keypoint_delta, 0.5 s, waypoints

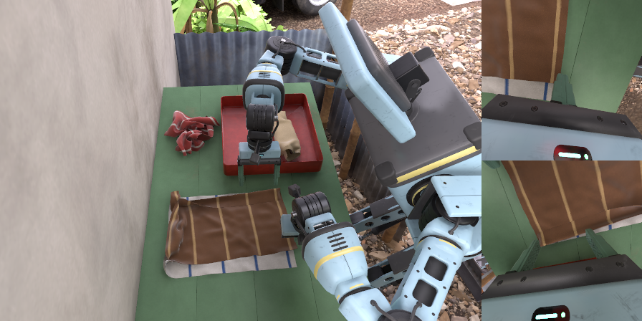R 52 887 741, 0 98 -22, -100 -1 -5, 89. L 156 928 578, -1 96 26, 100 0 5, 0. Base. Camera 974, 0 73 68, 100 0 0

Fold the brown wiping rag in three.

R500500500 L499530508 B500500500
